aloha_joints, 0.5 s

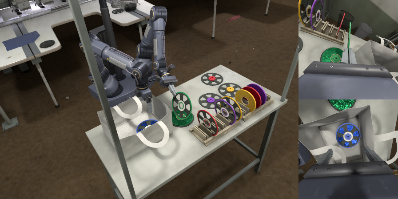R joints -15 28 -5 84 -18 73 -55, 500 -175 207, 0 0 -100, 95 -30 0, 103. L joints -27 32 -7 129 15 -39 1, 513 42 152, 85 -28 -45, -11 -92 37, 2. Torso joints 520. Base. Camera 1311 -748 1051, -62 46 -63, 66 74 -11
[-0.468, 0.563, -0.124, 2.251, 0.257, -0.687, 0.010, 0.02, -0.268, 0.488, -0.080, 1.467, -0.319, 1.267, -0.966, 0.94, 0.520, 0.000, 0.000, 0.000]

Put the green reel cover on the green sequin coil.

[-0.029, 0.590, 0.118, 2.261, -0.203, -0.643, 0.491, 0.00, -0.268, 0.488, -0.081, 1.468, -0.320, 1.267, -0.965, 0.94, 0.521, 0.000, 0.000, 0.000]
